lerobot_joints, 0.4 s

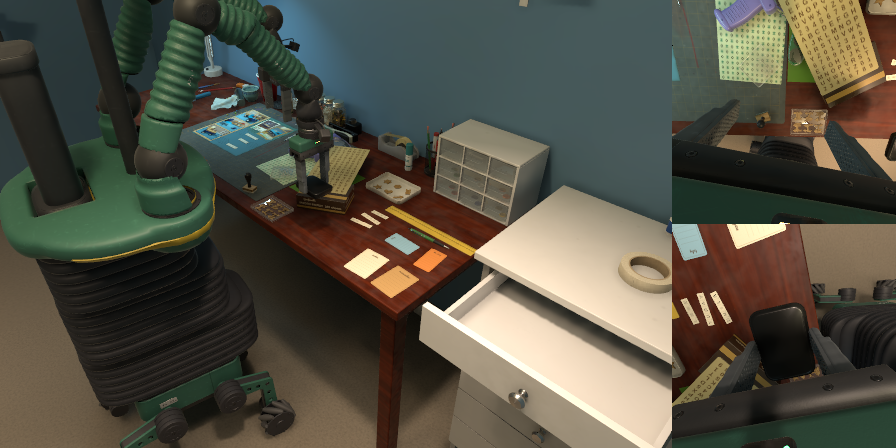R joints -16 21 -15 117 7 42 76, 438 -179 170, 0 -1 -100, -98 -18 0, 63. L joints -16 19 -4 98 1 62 12, 479 102 267, 0 0 -100, 0 -100 0, 110. Torso joints 612. Base. Camera -116 -1238 887, 41 70 -58, 85 -52 -2
{"right_j1.pos": -15.6, "right_j2.pos": 21.2, "right_j3.pos": -14.6, "right_j4.pos": 117.5, "right_j5.pos": 7.4, "right_j6.pos": 42.0, "right_j7.pos": 76.2, "right_grip.pos": 57, "left_j1.pos": -16.0, "left_j2.pos": 19.5, "left_j3.pos": -3.7, "left_j4.pos": 98.2, "left_j5.pos": 1.4, "left_j6.pos": 62.4, "left_j7.pos": 11.8, "left_grip.pos": 100, "t1.pos": 611.6, "forward.pos": 0.0, "left.pos": 0.0, "turn_left.pos": 0.0}

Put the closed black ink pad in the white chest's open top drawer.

{"right_j1.pos": -15.7, "right_j2.pos": 21.0, "right_j3.pos": -14.7, "right_j4.pos": 117.6, "right_j5.pos": 7.3, "right_j6.pos": 42.0, "right_j7.pos": 76.4, "right_grip.pos": 48, "left_j1.pos": -15.9, "left_j2.pos": 19.3, "left_j3.pos": -3.8, "left_j4.pos": 98.4, "left_j5.pos": 1.4, "left_j6.pos": 62.3, "left_j7.pos": 11.8, "left_grip.pos": 100, "t1.pos": 611.6, "forward.pos": 9.9, "left.pos": -129.5, "turn_left.pos": 0.1}
